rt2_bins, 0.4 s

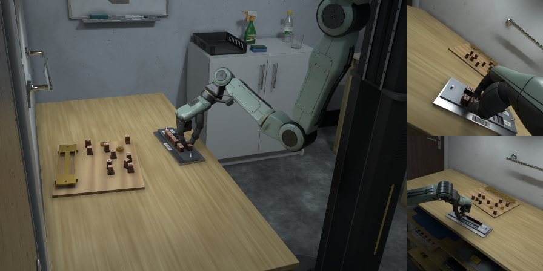R 435 -309 46, 8 5 -100, 99 7 8, 2, tips 20 41 149, 21 71 150, 8 54 76, -13 51 68. Base. Camera 795 1110 774, -26 -86 -43, -96 26 4

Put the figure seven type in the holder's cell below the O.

0 128 130 127 122 127 128 255 128 128 128 128 128 128 128 128 128 128 128 128 128 128 128
